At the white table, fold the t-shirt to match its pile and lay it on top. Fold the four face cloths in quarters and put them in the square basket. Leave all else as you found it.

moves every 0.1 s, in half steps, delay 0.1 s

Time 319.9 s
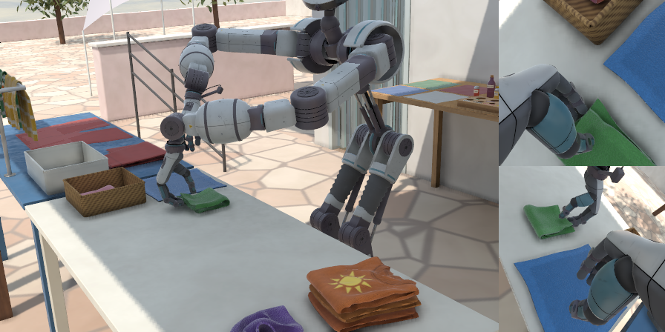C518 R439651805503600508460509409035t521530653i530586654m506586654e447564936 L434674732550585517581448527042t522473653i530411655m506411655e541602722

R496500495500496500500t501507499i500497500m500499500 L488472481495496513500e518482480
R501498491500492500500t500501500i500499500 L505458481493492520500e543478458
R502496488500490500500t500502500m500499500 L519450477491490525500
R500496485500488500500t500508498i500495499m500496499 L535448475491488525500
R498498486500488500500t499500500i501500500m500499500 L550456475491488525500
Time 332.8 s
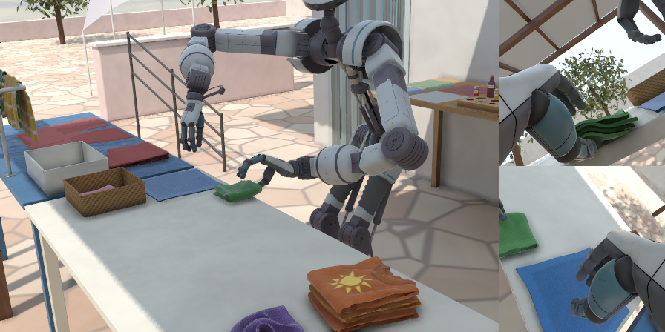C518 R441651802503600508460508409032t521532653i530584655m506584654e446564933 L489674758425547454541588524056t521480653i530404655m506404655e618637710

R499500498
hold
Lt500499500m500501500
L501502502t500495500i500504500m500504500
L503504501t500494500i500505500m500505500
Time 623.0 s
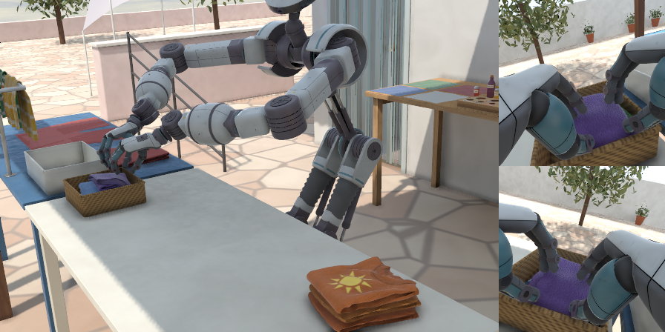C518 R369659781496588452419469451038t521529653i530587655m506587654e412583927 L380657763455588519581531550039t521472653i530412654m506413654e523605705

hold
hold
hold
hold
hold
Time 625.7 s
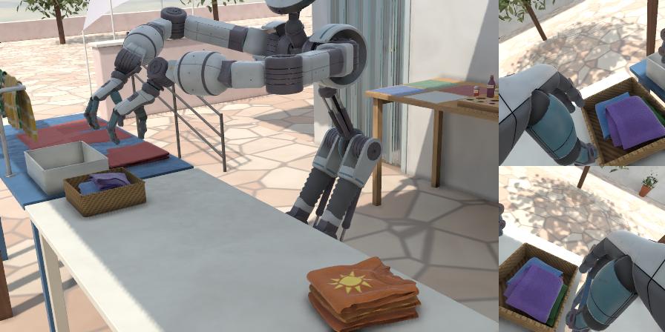C518 R364624793505598483415496448079t521509653i530608655m506608654e415543924 L392624747488598513585504552077t521491653i530393655m506393654e524571699

R534498518502500504500t500489500i500510500m500510500 L547498498496500500500t500511500i500489500m500489500
R542498524502500504500e510496530 L560498494494500500500t500508500e544490480
R549496525502500506500e512492528 L569496493494500500500e553488476
R554494525503500507500e512492530 L573494493494500500500e557490476
R556496526503500507500e510496530 L578496494494500500500e561494475
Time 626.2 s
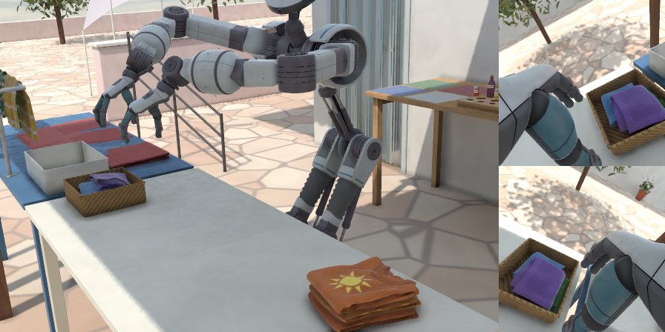C518 R374623799501599485415493448100t521498653i530618655m505618654e417542932 L406623745487599507585508552099t521502653i530382655m506382654e537569693

R557496528502500506500e513498531 L579496493494500500500e562494478
R557500528504500505500e512500530 L579498493493498499500e561496481
R553498528504500505500e511498526 L575496493493498499500e560496482
R549498525502500506500e510498524 L569496493495500498500e555496486
R544498523502500506500e508502520 L560498494495500498500e549496488
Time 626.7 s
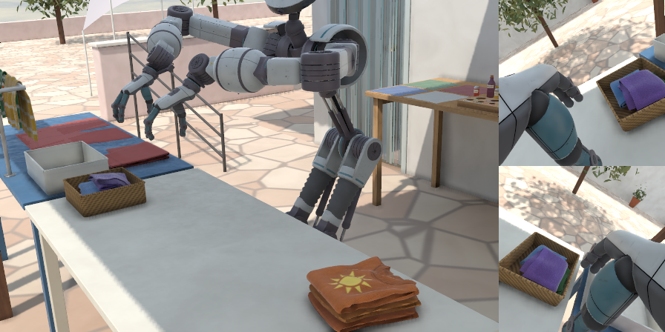C518 R390622807493599487415487448100t521498653i530618655m505618654e421542941 L429622743485599500585512552100t521502653i530382655m506382654e554569688

R538498519503500503500e504512520 L552498495496500500500e540496492
R527500513503500501500e501518513 L538500497497500499500
R516500508e500518511 L525500498497500499500
R509500505501500502500e500512504 L510500498
L504502498
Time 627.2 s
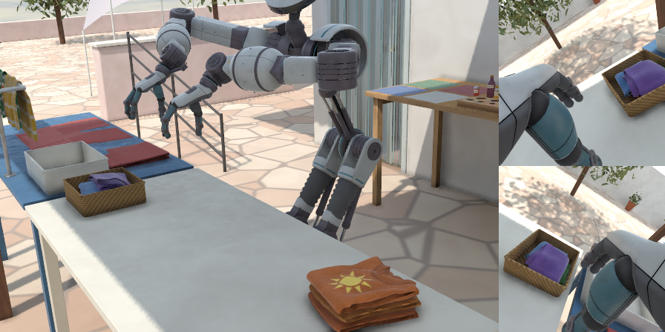C518 R397621811491599488415486449100t521498653i530618655m505618654e421546945 L439621742485599497585514551100t521502653i530382655m506382654e561568686

hold
L500500500
hold
hold
hold
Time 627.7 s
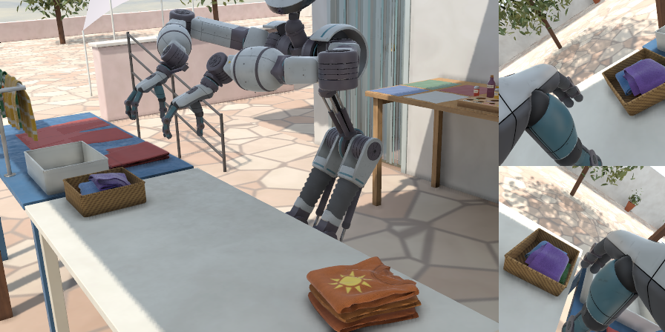C518 R397621811491599488416486448100t521498653i530618655m505618654e421546944 L439621742485599497585514551100t521502653i530382655m506382654e562568686

hold
hold
hold
hold
hold
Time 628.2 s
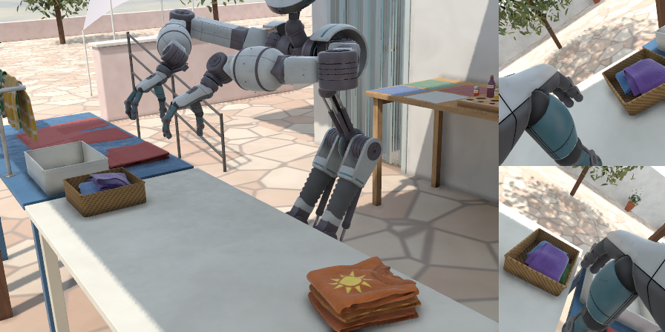C518 R397621811491599488416486448100t521498653i530618655m505618654e421546944 L438621742485599497585514551100t521502653i530382655m506382654e561568686

done
